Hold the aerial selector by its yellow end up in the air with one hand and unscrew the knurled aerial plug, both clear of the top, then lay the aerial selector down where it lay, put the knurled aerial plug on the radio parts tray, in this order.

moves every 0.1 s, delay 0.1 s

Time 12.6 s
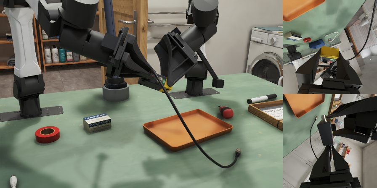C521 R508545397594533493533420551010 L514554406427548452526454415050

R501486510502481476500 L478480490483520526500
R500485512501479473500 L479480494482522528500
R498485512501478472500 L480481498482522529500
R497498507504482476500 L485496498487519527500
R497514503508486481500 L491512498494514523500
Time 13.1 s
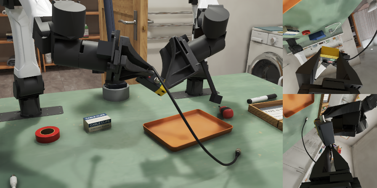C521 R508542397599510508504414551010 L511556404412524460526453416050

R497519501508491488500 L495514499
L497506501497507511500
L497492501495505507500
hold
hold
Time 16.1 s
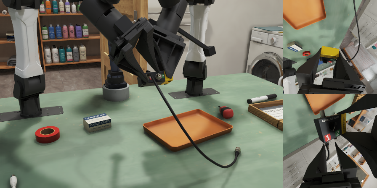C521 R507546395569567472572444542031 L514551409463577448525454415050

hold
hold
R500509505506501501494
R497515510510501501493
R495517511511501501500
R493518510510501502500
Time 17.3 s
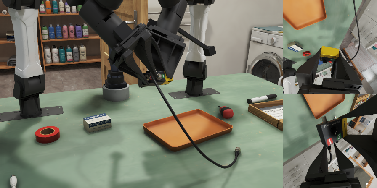C521 R506548396568569476572442538024 L515551409463577448525454415050

hold
hold
hold
R499502505503498498500 L493484490493502504500
R503493505500495491500 L489478488489506509500
R506485506499491484500 L485473487485511515500
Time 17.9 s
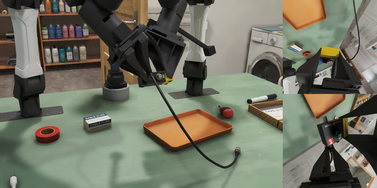C521 R506548396568569476572441537010 L515551409463577448525455414050

R509478507499487477500 L481470485482516521500
R511471507498485471500 L478466485478520526500
R512466507498482467500 L477461485476522529500
R512467506498481465500 L475463486476523531500
R510472504499480464500 L473469487478524534500
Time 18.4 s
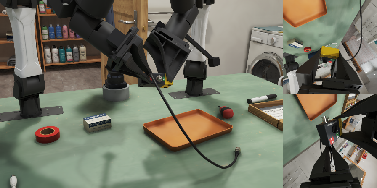C521 R507547397584553486553427542010 L515553408444565449525454415050

R508475503500480464500 L473474488479525535500
R505476504501481464500 L473476491479525535500
R503475505500480464500 L475476494478526534500
R501476506500480464500 L478477497479526533500
R499489503503483468500 L482489498483524532500
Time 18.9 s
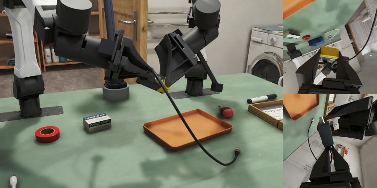C521 R508543397598520504516413547010 L512554405419537454526452416050

R496509498508487474500 L488510498490520531500
R495520496510491482500 L492519500495516526500
R495517496 L494513503
hold
hold
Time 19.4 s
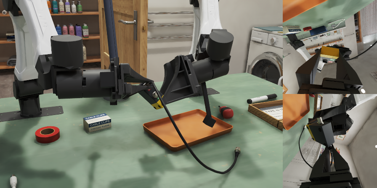C521 R508550397599500517494407537010 L510565405407514465527461412050

hold
hold
hold
hold
R496502494500502499500
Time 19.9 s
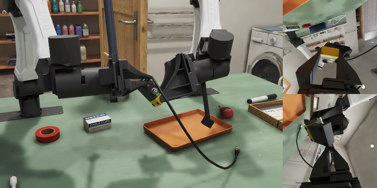C521 R508547398598497518490408539010 L509562404407511466527458413050

R496502494
R496502493500503500520
R497505488499506506500 L504493502497500496500
R497508484498510513515 L508496503499496489500
R497511487498512521500 L513497506502492481500
R496507492496512525500 L516490507502489476500
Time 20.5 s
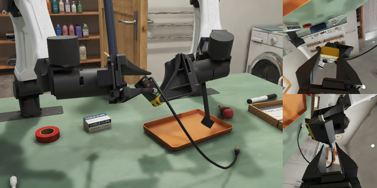C521 R507550396599502515496407538033 L510565406407515466525460412050

R494500495493513528500 L518479505500488473500
R492501499493513530500 L517473503499487471500
R490504501494514532500 L516473504501486470500
R489507503495514533500 L517475505502484470500
R487507502495515534500 L518480504504483470500
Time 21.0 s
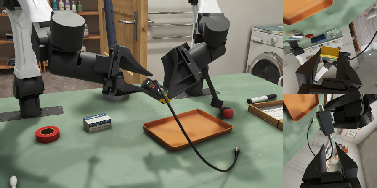C521 R507548394596528500526413542033 L514561408421542456526458413050

R485506500494516534495 L519484503506483471500
R484508499495516534500 L519484501506482471500
R484511498495515534495 L518481500505482471500
R486510499497516532500 L514477499505482471500
R490506501498517530500 L509475499505482471500
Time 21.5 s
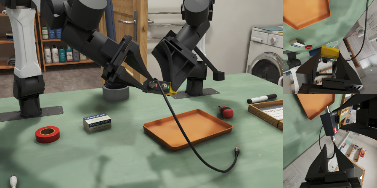C521 R505550394580558485559429539023 L517557410445567449526456414050

R496500504497513521500 L501477496503487478500
R503494507497508512500 L493478493499492487500
R505494511499502504500 L489481492496497496500
R506494513500499500500 L485482489494501501500
R506492512 L484482486493502504500
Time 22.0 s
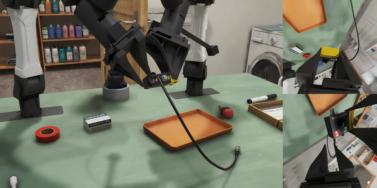C521 R504549395566570473575444536023 L518552411467579449526456414050

R506492511501497497500 L484481485
hold
R507492512501497497477
hold
R506492511
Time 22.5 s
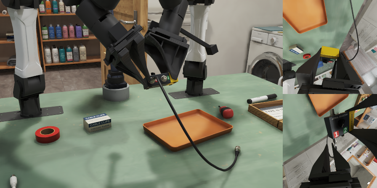C521 R505549396566570473574444537000 L517552411467580449525456414050

hold
R503491505501499496500 L487482485492502505500
R506486506500495491500 L484477484489506509500
R510480506499490484500 L479471482485510515500
R512475506499487477500 L477467481481515521500
R515470508499484471500 L473464481478520526500
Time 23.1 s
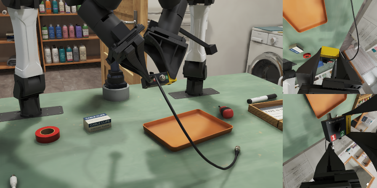C521 R505548396569568475572441537000 L517552410465579449526456414050

R516468510499481467500 L471462483476523530500
R515467510499479464500 L469461484474525532500
R513471509499478463500 L468465485475526534500
R511475509501477463500 L466471486477527535500
R508476509501477463500 L465474489477528536500
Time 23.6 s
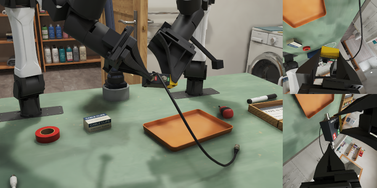C521 R507547395587547487548424543000 L516554407442562448527455415050

R507474510501477462500 L467474492477529536500
R506473512500476463500 L470475496477529535500
R503476513500476464500 L473479500479528534500
R499493509503481470500 L479496500485525532500
R495513504508486477500 L489516500493519529500
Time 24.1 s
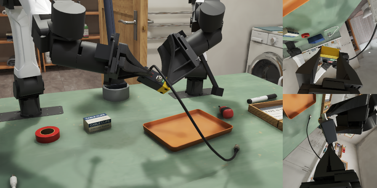C521 R508543395599513505509412546000 L511554405415530456527452417050

R494519503508490485500 L493519502497515522500
R494513503 L496510503
hold
hold
hold
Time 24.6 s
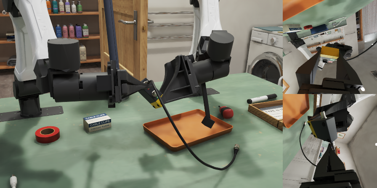C521 R507549395599498514493408538000 L510563405406512467526459413050

hold
hold
hold
R492495501499498499500 L502489500494501501500
R488490500497498500500 L503486501493499499500
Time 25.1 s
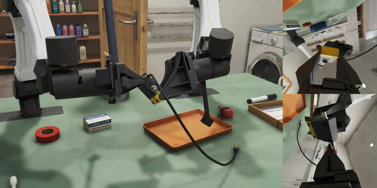C521 R507547396599496515490409540000 L509561405406510468525457413050

R486495494497502505500 L505490501496497493500
R485502489498507512510 L508495502500494486500
R486508493499509519500 L512497506503490479500
R488511498499510524517 L516494506503488475500
R490509501497511528500 L518488506503487472500
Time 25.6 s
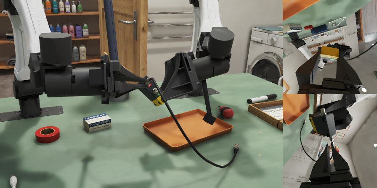C521 R503549394599505511500408540018 L511563407409521464526459413050

R490506502496512530510 L519482506502486471500
R490504503495514532500 L520476505502485470500
R490502505495514533505 L520472503501484470500
R489502505494515533500 L518475502503484471500
R487502503494516533500 L517481501505483471500
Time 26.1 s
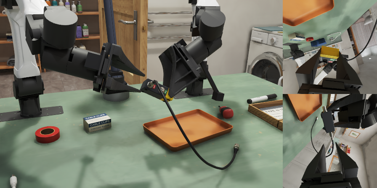C521 R502548395594534498532415542034 L515560409426549454526458413050

R487506501495516534500 L517483500506482471500
R488509499496516534500 L517482500506482471500
R491507499497517534500 L514479499505482471500
R495505498498517532500 L509478498504483473500
R502504498499513524500 L500479496502488480500
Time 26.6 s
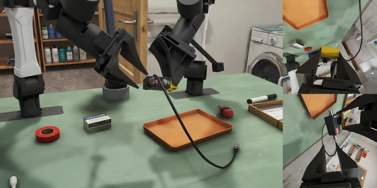C521 R502547395577561482562432539034 L518554409453571448526455414050

R506504498500508516500 L492480493499493489500
R505504499501504509500 L491482491497497496500
R504503499501502504500 L491484490496499501500
R504500499
L493486491
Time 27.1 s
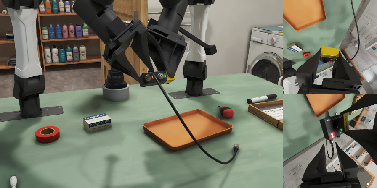C521 R504546395568570476573442537034 L515551409464577448525454415050

R504500500
hold
R505502500501501501492
R508509500
R511516500500501501500
R513519500
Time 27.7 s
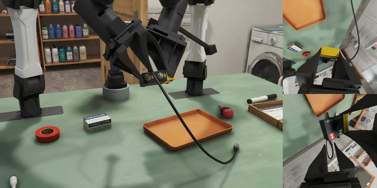C521 R505546396568570476573442537026 L515551409464577448525454415050

R513521500501501502500
R510521500
R508519500502501502497
R506516501
hold
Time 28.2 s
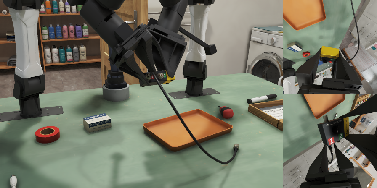C521 R507548396568570477572442538023 L515551409464577448525454415050

R504513501501501502500
hold
hold
R503512499501501502477
hold
hold
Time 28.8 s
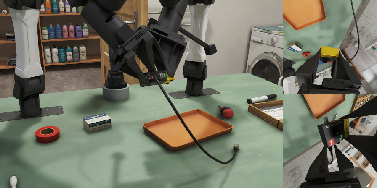C521 R508549397568570477572442538010 L515551409464577448525454415050

hold
R504506500500499498500 L491483490493502505500
R506495501499495492500 L486477488489507510500
R508486503498491484500 L482473486486511516500
R509477504499488477500 L478469485482516522500
R510470507499485471500 L473466485479521527500
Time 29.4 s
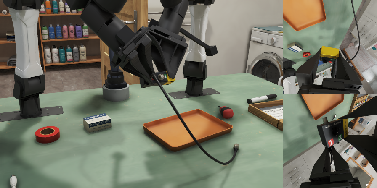C521 R508550396572566480568438538009 L516552409460576449525455414050

R511462508498482467500 L472461486476523531500
R512462507498481464500 L472462486475524533500
R511467505499481463500 L471469487477524535500
R509472505500480463500 L471475488479525535500
R506473505501481464500 L472477491479526535500
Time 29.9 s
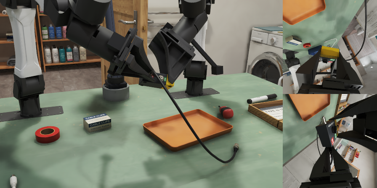C521 R509547397590543494541420545009 L514554407434556450526454415050

R504470505501480463500 L474476493478526535500
R502470505500480463500 L476477496478526534500
R499483503503483467500 L480490499483524533500
R497503497508487474500 L485512501490521531500
R495514494510491481500 L489520503495517525500
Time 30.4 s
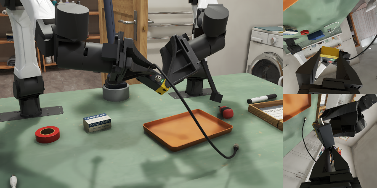C521 R509543397599508513502411546009 L511556404412523458527453416050

L492514505497513518500
R495500495505498491500
hold
hold
hold
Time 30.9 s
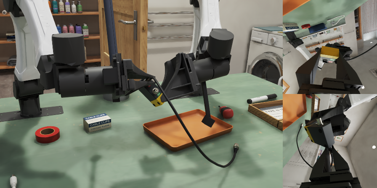C521 R509546398598498520490408539009 L510561404407511465528458414050

L498494505
hold
hold
hold
hold
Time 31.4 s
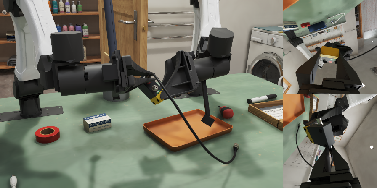C521 R509545398598497520489409539009 L510561404407510465527457414050

hold
R498503488499507507520 L502499505499500495500
R498506485498511514526 L506501506501497488500
R498509486497514522500 L510502509504493481500
R498507489495515526500 L514492509503490475500
R496504493493514528500 L516478505500488472500
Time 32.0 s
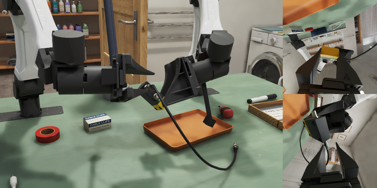C521 R509548396599510512504408539035 L512566407410524463527462411050

R494505497492514530500 L516472503499488470500
R492509500493514532500 L517472503500486470500
R490509501494515533500 L519475504502485470500
R488509500494515534500 L519481504504484470500
R486510497494515534500 L519484503506483471500
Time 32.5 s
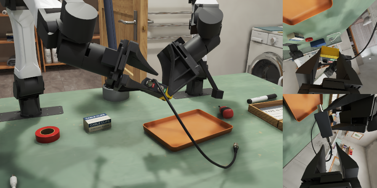C521 R509549394592539497537417542035 L515560408428551453526458413050

R485513496495515534500 L519484502506483471500
R484515497495515534496 L517480501505482471500
R485514499497516533500 L514475500504482471500
R487510502498516530496 L510473499503483472500
R492497506497512520500 L502476496502487479500
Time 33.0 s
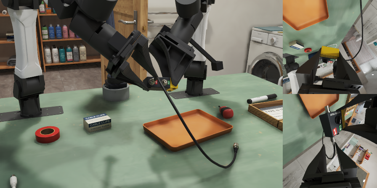C521 R507548394574564481566436539027 L517554410455573449526456414050

R495488509496508510500 L496477492499492488500
R497489510498504504500 L493481491497496495500
R498492510499501501500 L492485490496499500500
hold
hold
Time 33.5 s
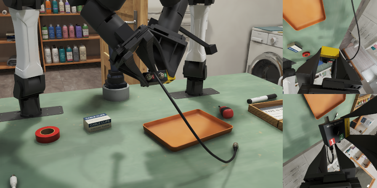C521 R507548397567570477573443538027 L516551409464578448525454415050

R498490505499501498472
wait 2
R497491504499501499500
R498490504499500498500 L493486491495500503500
R502485503498496492500 L489481489491504507500
R506480503497492485500 L484476487487509513500
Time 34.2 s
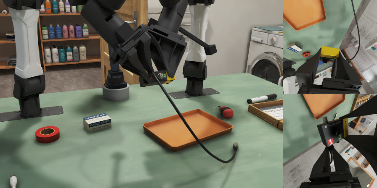C521 R507548397568570477572442538010 L515551409464577448525454415050

R509474504497488478500 L480472485484514519500
R513469507498485471500 L476469484480519524500
R515465508498482467500 L475466485478522528500
R515463508498480464500 L474465486477523531500
R513467507500480463500 L472470487478524533500
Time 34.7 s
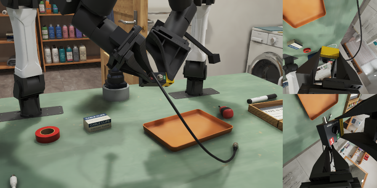C521 R508547397582556485556429542010 L515552408447568448525454415050

R511471505501479462500 L472475488479524535500
R508472505502480462500 L472477490479525535500
R506471506502479462500 L473477494479526535500
R503469507501479462500 L475476497479526534500
R500474507502480464500 L478481500481526533500
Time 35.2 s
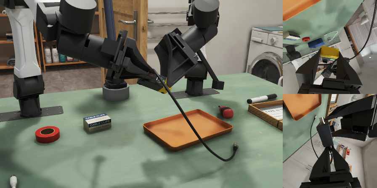C521 R509543397597524503519414547010 L513554405421540453527452416050

R497491503505485471500 L483501501487523531500
R495509497509490479500 L488520502493519528500
R495513496509494486500 L492521504496515521500
L494512506497511514500
hold
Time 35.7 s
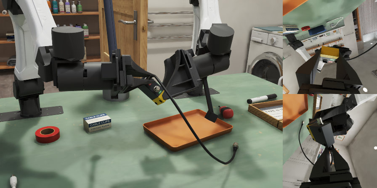C521 R509549397598501517495408538010 L511563404408514464527458413050

R495486495499500494500
hold
hold
hold
hold
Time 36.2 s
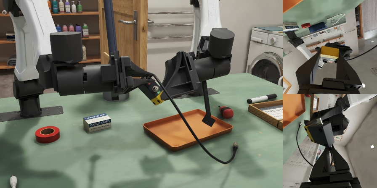C521 R508546398598497519490408539010 L510561404407511466527457414050

hold
hold
R499498488499506506520 L502498503498500495500
R500500485498510513526 L506499504500496488500
R500504485497513521500 L510500507503492481500
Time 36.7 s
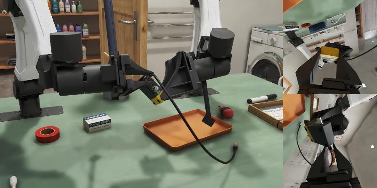C521 R508548397599503516497407537036 L510564406407516465526459412050

R499503490494514525500 L514492508503489476500
R497503495492514528500 L516479505501488473500
R494508498493514531500 L516473504500487471500
R493511501494514533500 L517472504500486470500
R490511501494514534500 L518474504502484470500
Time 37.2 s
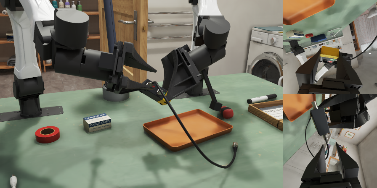C521 R509547394596527502523412542036 L514561408419539456526458413050

R487510499494515534500 L518479504504484470500
R484510498494515534500 L518483502506483471500
R484513498495515533500 L518483501506483471500
R483515498495515533496 L518480501506482471500
R485512500497516532500 L514476500505482471500
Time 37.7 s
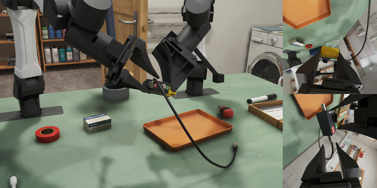C521 R508550394581557487557428540034 L517557410443565450526457414050

R488506502497516529494 L509474499504483472500
R492494505496512520500 L501475495501487479500
R496486507496508511500 L495476492498492488500
R497489508498504504500 L493481491497496495500
R498494508499501501500 L493486490496499500500
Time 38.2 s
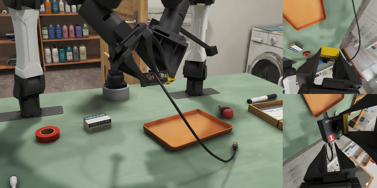C521 R507547396568569476572442538028 L516550409464577448525454415050

L493488490
hold
R498494505500501499472
hold
hold
